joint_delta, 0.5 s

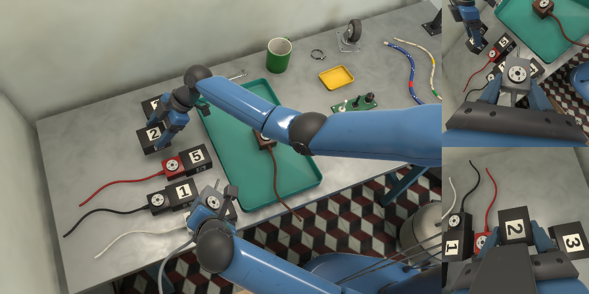R joints 57 38 52 35 -71 -66, 527 -689 86, 63 3 -77, 4 -100 -1, 65. L joints -48 54 39 31 -71 78, 479 -387 177, -12 -59 -80, -60 68 -42, 55. Torso joints 703. Camera 555 -101 1033, -17 -44 -88, -93 37 0

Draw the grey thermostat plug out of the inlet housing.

R498533360524592433512 L500498504501498500490
